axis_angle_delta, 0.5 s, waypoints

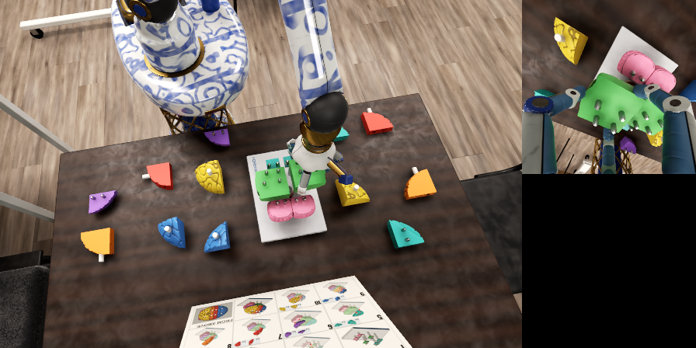R 490 176 896, 0 1 -100, -27 -96 -1, 78, tips 0 -45 146, 41 23 146, -42 24 146. Base. Camera 707 -29 1566, -36 14 -92, 43 90 -3

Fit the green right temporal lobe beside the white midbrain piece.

position: 0.1 -1.1 -0.3; gripper: 6.4; thumb: 0.0 1.5 -0.3; index: -2.2 -1.1 -0.5; middle: 2.3 -1.0 -0.5
base: 0.0 0.0 0.0
